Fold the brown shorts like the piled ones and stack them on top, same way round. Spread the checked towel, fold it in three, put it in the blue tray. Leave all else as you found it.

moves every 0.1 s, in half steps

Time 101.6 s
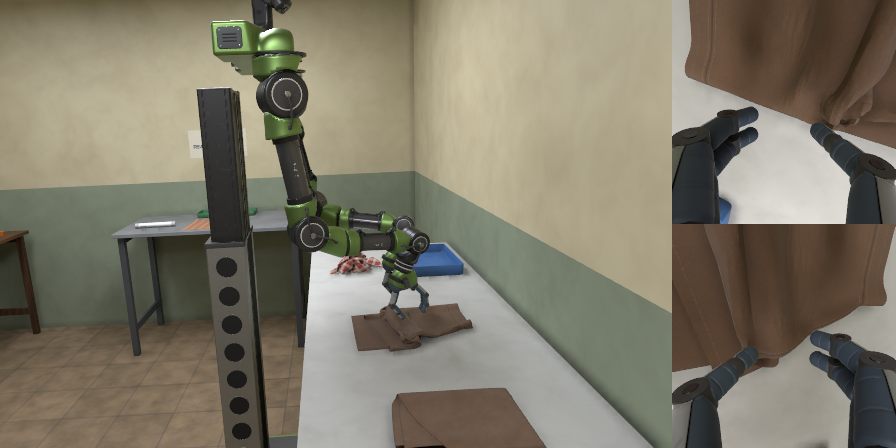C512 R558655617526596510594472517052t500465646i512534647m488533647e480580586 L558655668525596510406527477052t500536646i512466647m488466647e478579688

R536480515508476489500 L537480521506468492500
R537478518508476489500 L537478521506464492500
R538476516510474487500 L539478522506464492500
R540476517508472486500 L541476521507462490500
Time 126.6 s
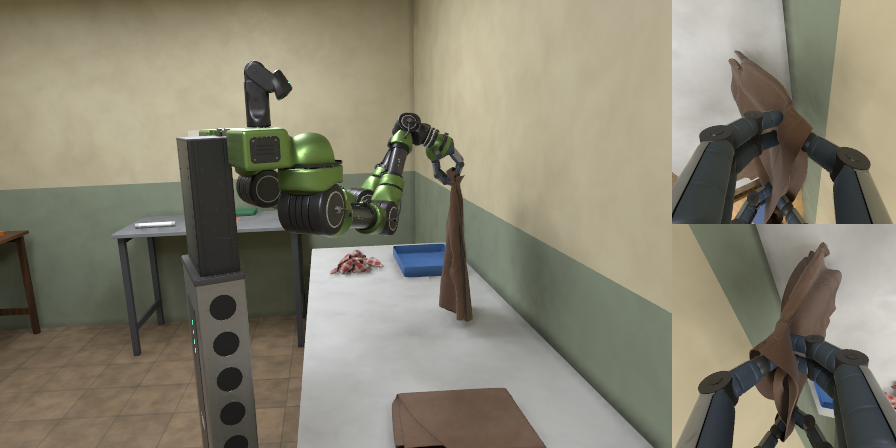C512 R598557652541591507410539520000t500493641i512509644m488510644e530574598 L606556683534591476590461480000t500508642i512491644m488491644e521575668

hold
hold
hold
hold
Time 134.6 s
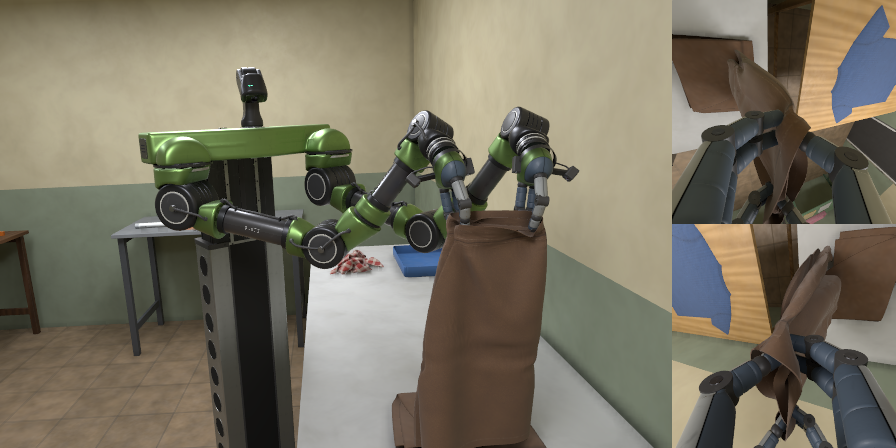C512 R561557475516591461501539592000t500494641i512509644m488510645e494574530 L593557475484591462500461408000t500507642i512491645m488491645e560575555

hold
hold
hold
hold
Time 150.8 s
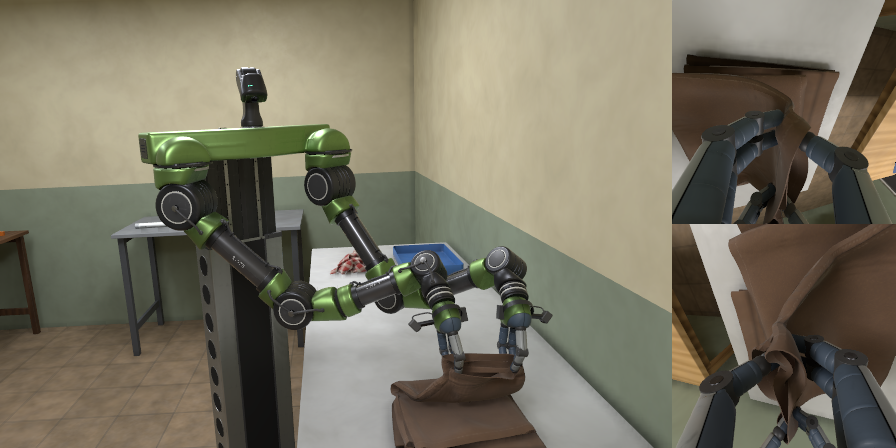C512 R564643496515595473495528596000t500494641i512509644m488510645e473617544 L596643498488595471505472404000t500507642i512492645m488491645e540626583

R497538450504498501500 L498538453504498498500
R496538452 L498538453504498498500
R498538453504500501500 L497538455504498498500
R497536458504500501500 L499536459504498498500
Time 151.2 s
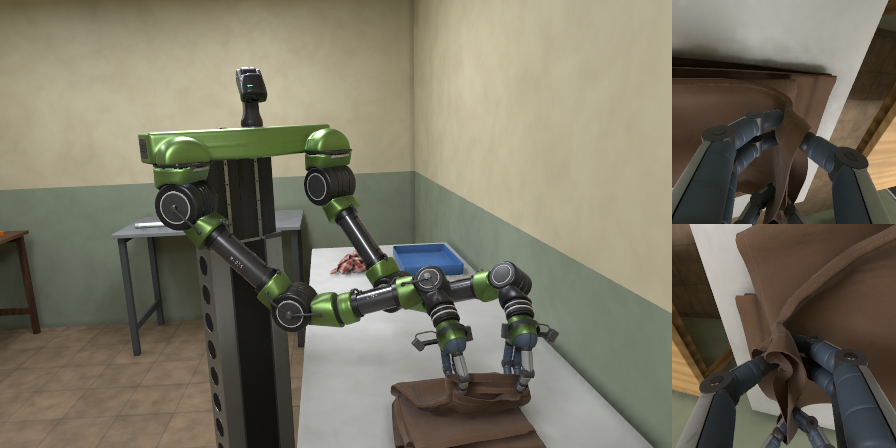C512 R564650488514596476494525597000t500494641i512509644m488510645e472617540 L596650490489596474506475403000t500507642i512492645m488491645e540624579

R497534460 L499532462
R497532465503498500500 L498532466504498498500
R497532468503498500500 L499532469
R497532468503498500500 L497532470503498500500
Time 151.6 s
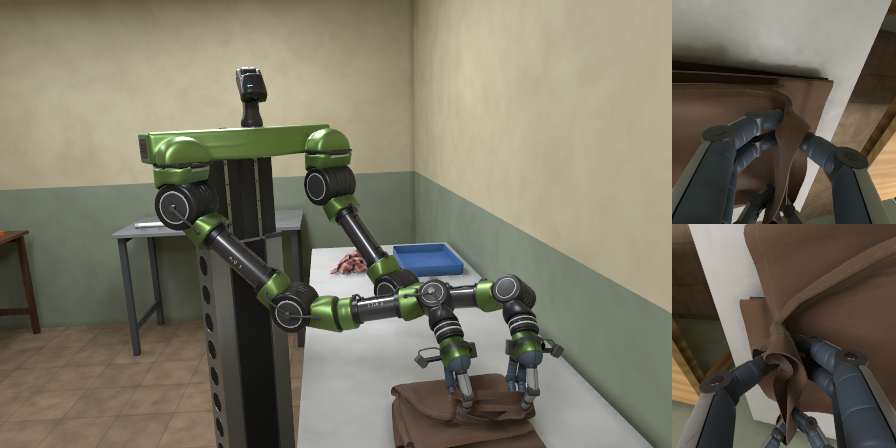C512 R565656481514597478493523597000t500494641i512509644m488510645e473616536 L596656484489597476507477403000t500507642i512492645m488491645e541621575

R496532469503500500500 L496534472503498500500
R497532470503498500500 L498532473
R496530472503498500500 L498530473503498500500
R497526475503498500500 L497526478
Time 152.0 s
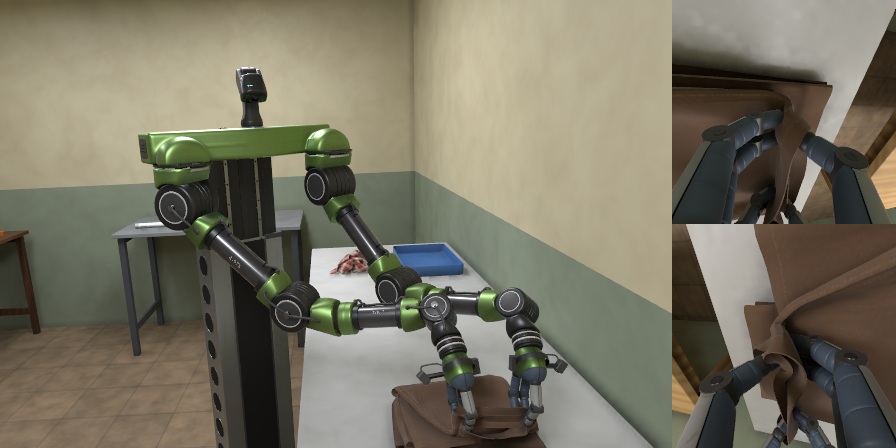C512 R565662476514597480492522597000t500494641i512509644m488510645e473614533 L596662479489597478508478403000t500507642i512492645m488491645e541619572

R497522480503500500500 L497522480503498500500
R496516485503500500500 L498516486504500498500t500479488
R497512490503500500500 L499510492
R496506495 L498504496503500500500
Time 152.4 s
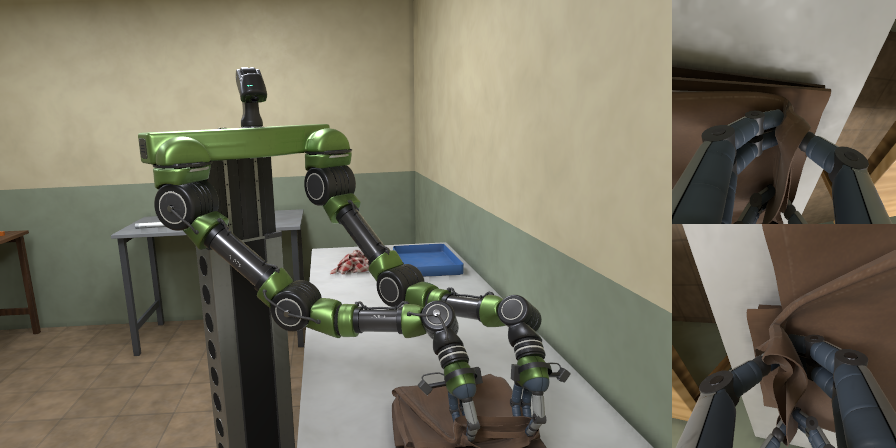C512 R565666473514597482492520598000t500494641i512509644m488510645e474613531 L596666476490597480508481402000t500507642i512492645m488491645e542616569

hold
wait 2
Rt500516491i500484493m500484492 Lt500483491i500514493m500515493
R497500498503500500500t500515492i500485494m500484493 L498500499t500485492i500512494m500514494
Rt500510496i500490496m500489496 Lt500490495i500508496m500509496
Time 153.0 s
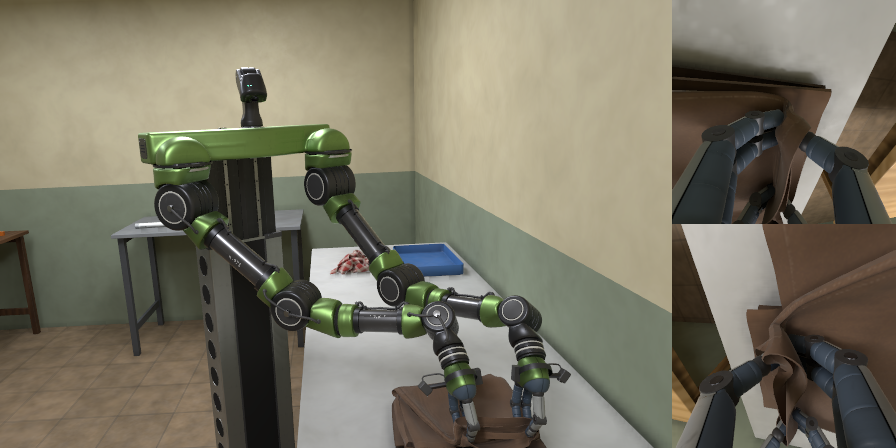C512 R565666473514597482492519598000t500494641i512509644m488510645e474612531 L596666476490597480508481402000t500507642i512492645m488491645e542616569

Rt500497502i500501500m500499500 Lt500502501i500499500m500500499
R497500498t500489504i500507502m500506502 L498500496503500500500t500510503i500492502m500493501
R496498495t500487504i500509502m500508501 L498498496t500511503i500491502m500492501
R498498493t500485503i500512502m500512501 L496498495t500514503i500487502m500488502
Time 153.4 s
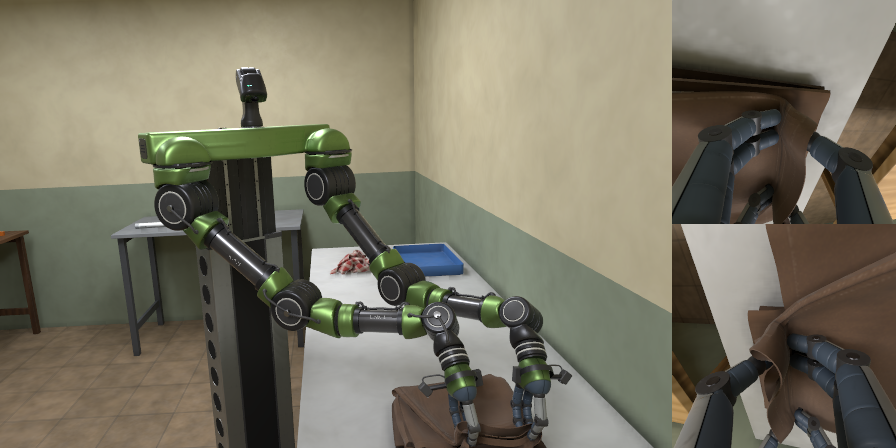C512 R565666473514598483492518598007t500488644i512511645m488512646e474612530 L597666475490598481508482402007t500512644i512489645m488488645e543614568

R499498494503498500500m500506501 L496496495t500507501m500494501
R498498496t500493500i500514501m500508500 L496498495t500507500i500486501m500493501
R498500496t500498499i500513501 L498498493502500501500t500503500i500488501
R498500493t500496500i500516501m500509500 L498500493t500506500i500485500m500493500
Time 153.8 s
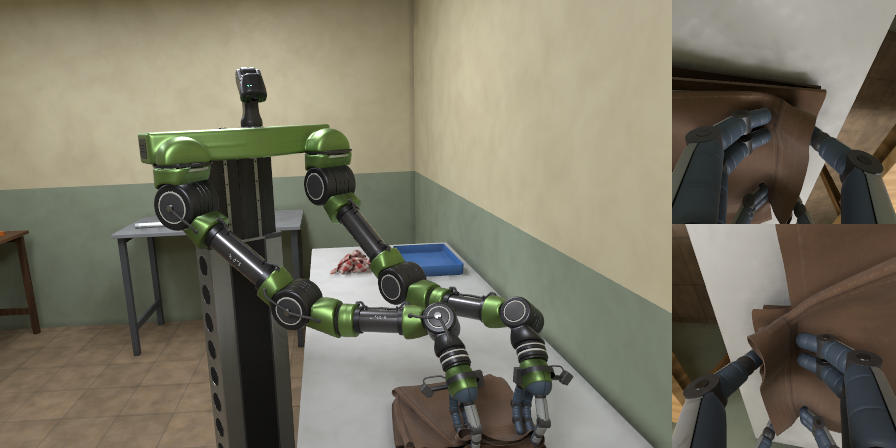C512 R565666471514598484491517598028t500475646i512521646m488521646e475611529 L597666474490598482508482402026t500523646i512479646m488480647e543613567

R498500493t500497500i500514501m500509500 L498500493503500500500t500503500m500495500
R498500493t500494500i500517501m500511500 L498500493t500506500i500485500m500493500
R498500493503502500500i500515501m500509500 L498500493i500487501
R498502493t500494500i500517501m500511500 L499500494t500507500i500484501m500491500
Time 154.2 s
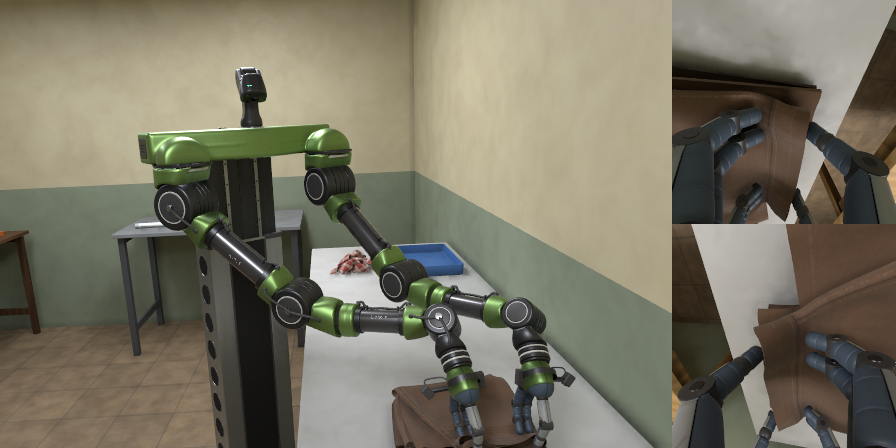C512 R565665470514598485491516598044t500470646i512531646m488531646e475610528 L597666472490598483508484402041t500529646i512468645m488472647e544611565

R498502493t500495500i500516501m500510500 L499500494502500501500m500492500
R498502493t500494500i500517500m500510500 L498500493t500506500i500485501m500489500
R498502493t500494500i500517500m500509500 L498502493t500505500m500491500
R498504493502500501500t500494500i500517500m500509500 L498502493t500506499i500485500m500489499
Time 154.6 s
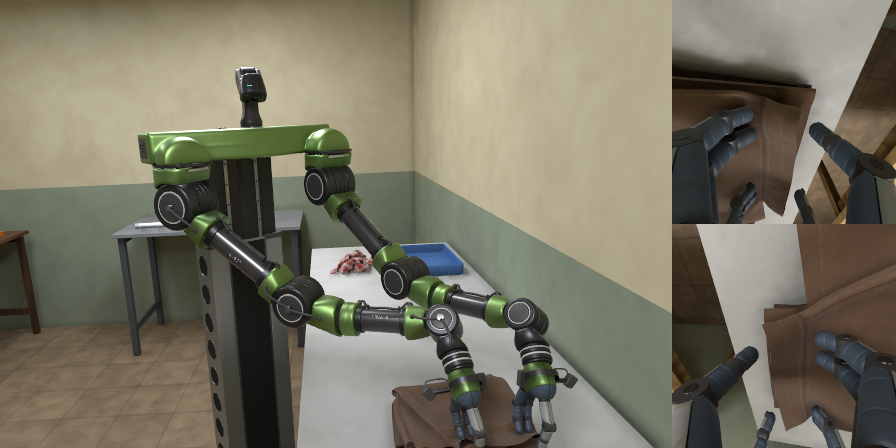C512 R565665468514598486492515598059t500464646i512540645m488540646e476608527 L597665471489598484508485402056t500535646i512460646m488463647e545608563

R498504493t500494500i500516500m500509500 L498502493t500505500m500490499
R498504493t500495500i500516500m500508500 L498504493503500500500t500506500i500486500m500489499
R496504495t500494500i500516500m500508500 L499504494t500506500i500486500m500491499
R496504495501500498500t500495500i500515500m500507500 L498504496t500506500i500486500m500491500
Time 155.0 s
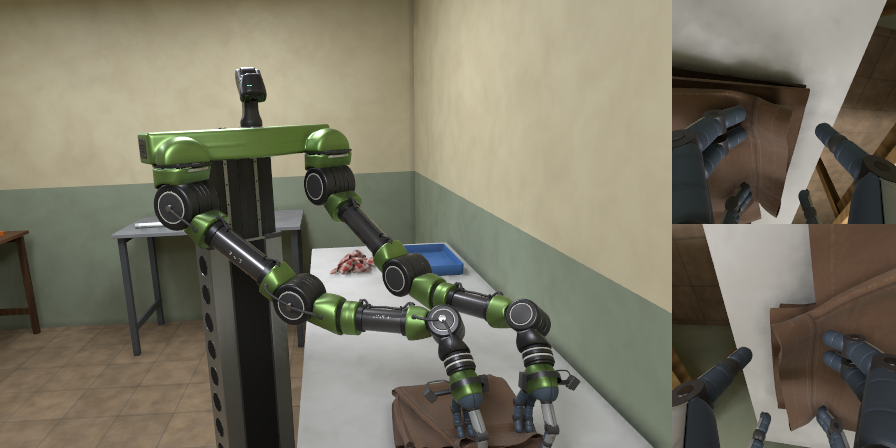C512 R565665466513598487492514599073t500458646i512547646m488548646e477606525 L597665469489598485508486401071t500542646i512453646m488453645e546605561

R496504495t500496500m500505500 L498502496
R496502495498500499500i500511500m500502500 L498500496497498500500i500490500m500496501
R498498496494500501500i500509500m500499500 L496496495494498501500i500492500m500499501
R496490495492500501500i500506500m500498500 L496490495493500500500i500495500m500501501
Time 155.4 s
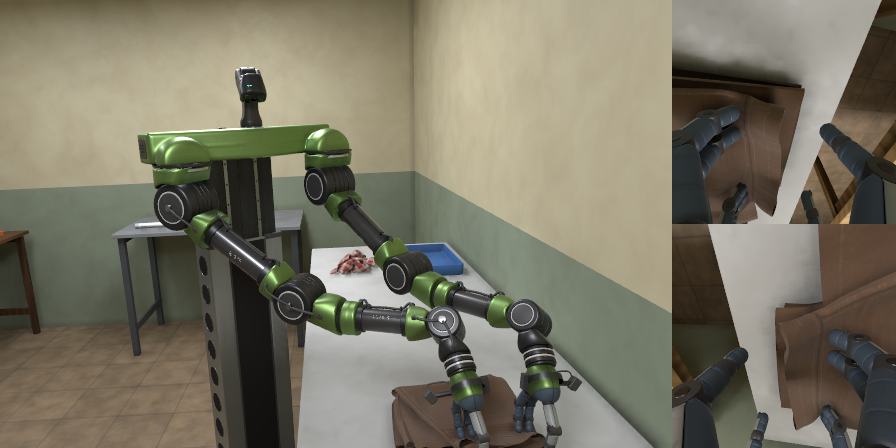C512 R565665465514598487492514599081t500454646i512552646m488552646e477606524 L597665467490598485509485401081t500546645i512448646m488448646e546604560

R496484495490500500500i500504500m500496500 L496482495490500500500i500497501m500503501
R496476495491500498500i500501500m500495500 L496474495490500500500i500500501m500504500
R497468498491500498500i500498500m500495500 L495466496i500503501m500505500
R496458502i500494500 L494458501493500500500i500507500m500505500
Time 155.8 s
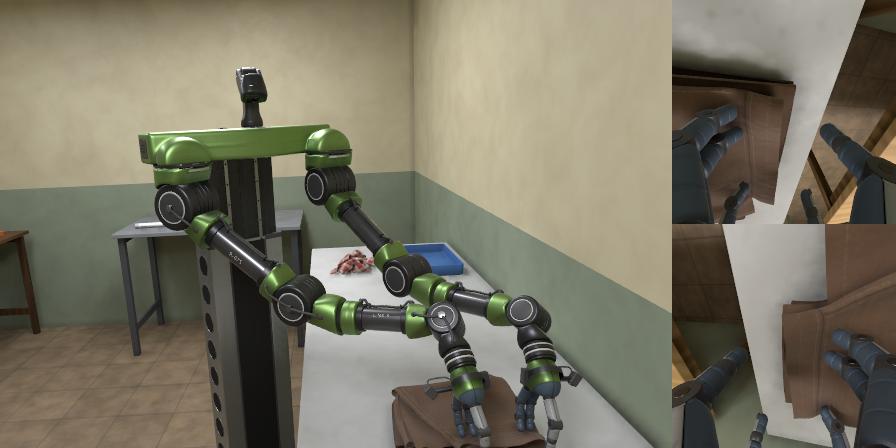C512 R566662464514598483492519598080t500454646i512555646m488548646e476607525 L597662466490597480509481402080t500546645i512445647m488451647e545606561

R495450506494500498500i500491500 L495448506i500508500
R497436510494500498500i500492500 L498438513494500501500i500507500
R496426515494500498500 L498426516494500501500i500504500
R497420520 L499420522494500501500
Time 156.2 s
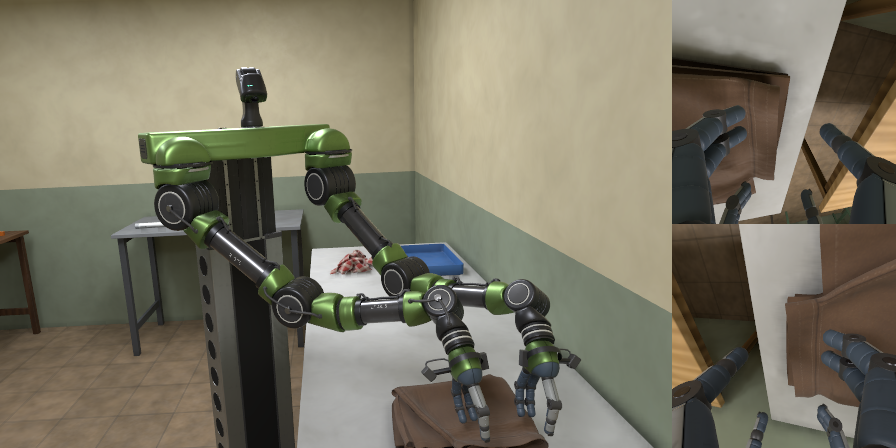C512 R565651465515597478492523597075t500454646i512546646m488546646e476609527 L597651468489597476509477403074t500546645i512454647m488454647e545609564

R496418522496500499500 L497416523
R496420522496498499500 L497420523496500502500
R497428520496498499500 L495428519496502502500
R497444518496500499500 L495444516494502501500
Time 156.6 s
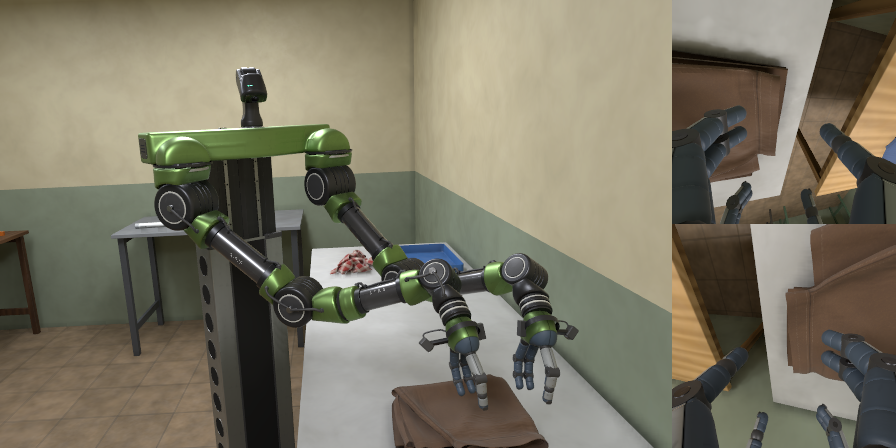C512 R565637468516596476491525596074t500454646i512546646m488546646e476609529 L597638471489596474509474404074t500546645i512454647m488454647e545611565

R496460512496500499500 L496460512
R497478508 L497478508
R498490503498500499500
R497496500
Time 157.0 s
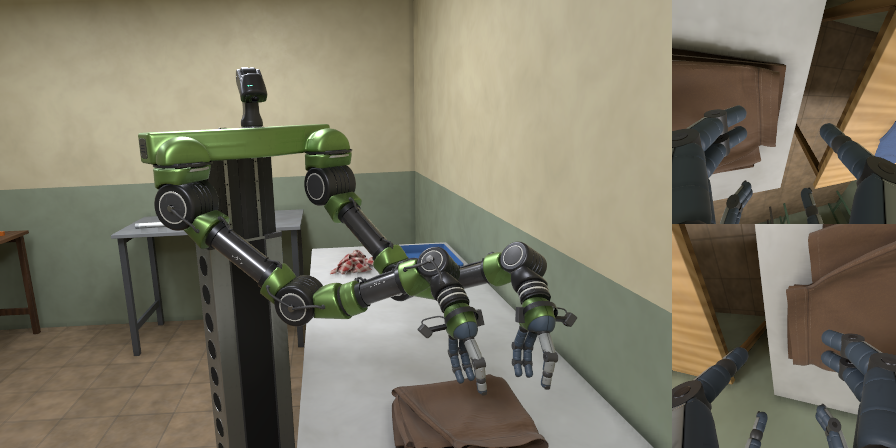C512 R565633470516595474491527596074t500454646i512546646m488546646e477609530 L597633473489595472508473404074t500546645i512454647m488454647e546611566

hold
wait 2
R496494502 L496492502
R496486502e502484497 L497484500e501484498
R497474500e502470497 L497472500e501472498
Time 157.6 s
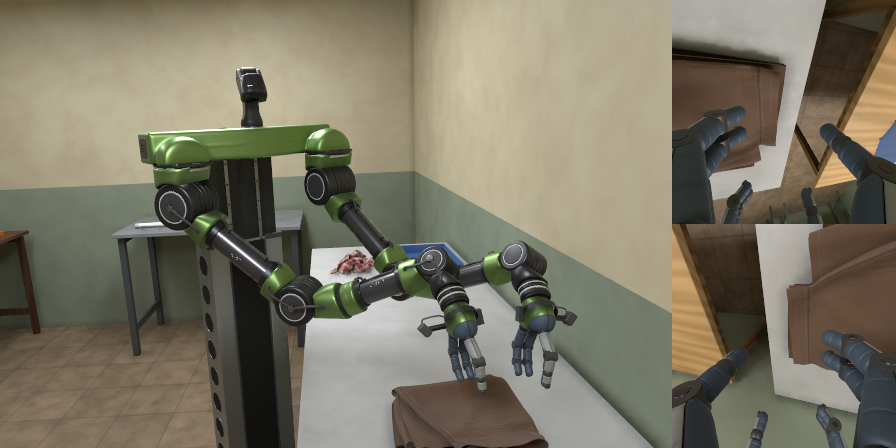C512 R565632470516595474492527596074t500454646i512546646m488546646e477609530 L597632473489595472508473404074t500546645i512454647m488454647e546610566

R497462500e502456497 L497462500e501458498
R497452500e502450497 L496452502e501452498
R496442502e502446497 L496444502e502446497
R496436502e505442496 L496436502e502444497
